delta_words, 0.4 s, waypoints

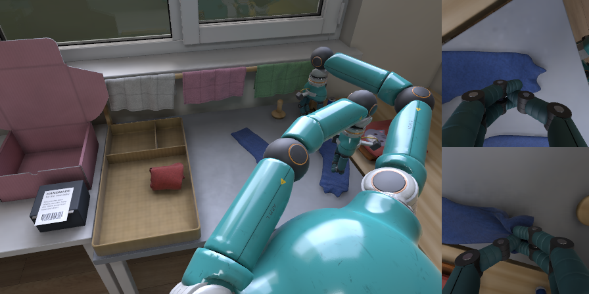R 327 658 923, 2 100 0, -55 1 84, 0, tips 0 -2 140, 12 5 144, -12 6 144. L 353 658 652, -1 100 -1, -34 -1 -94, 0, tips 0 -2 140, 12 1 142, -12 1 142. Base. Camera 721, 0 65 76, 100 0 0

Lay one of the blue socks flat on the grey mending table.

R left 7 up 10 near 1 tipaway 0t500520487i500482490m500481490 L left 6 up 11 tipaway 0t500488492i500511495m500511494 B500500500
